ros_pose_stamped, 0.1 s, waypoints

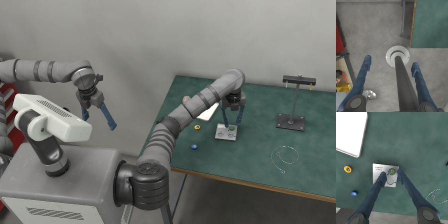R 597 -456 51, -1 0 -100, 21 -98 0, 34. L 410 70 218, 0 0 -100, -30 -95 0, 124. Camera -468 -476 1180, 69 20 -70, 17 -98 -11
right_pose: {position: {x: 0.5971, y: -0.4563, z: 0.0510}, orientation: {x: -0.994, y: -0.107, z: 0.004, w: 0.001}}
right_gripper: {position: 0.0339}
left_pose: {position: {x: 0.4100, y: 0.0702, z: 0.2178}, orientation: {x: -0.988, y: 0.151, z: 0.000, w: 0.000}}
left_gripper: {position: 0.1240}

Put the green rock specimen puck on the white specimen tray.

right_pose: {position: {x: 0.5975, y: -0.4569, z: 0.0491}, orientation: {x: -0.995, y: -0.102, z: -0.001, w: 0.000}}
left_pose: {position: {x: 0.4100, y: 0.0697, z: 0.2179}, orientation: {x: -0.988, y: 0.151, z: 0.001, w: 0.002}}
